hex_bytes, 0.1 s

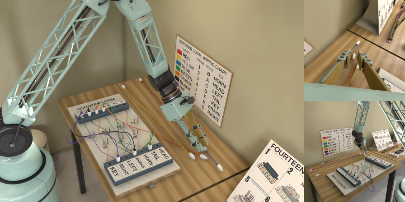R 249 957 993, 55 75 -37, -57 0 -82, 27. Camera 1029, 2 59 81, 100 -4 0

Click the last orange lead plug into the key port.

7C880284B7E2867820D8E
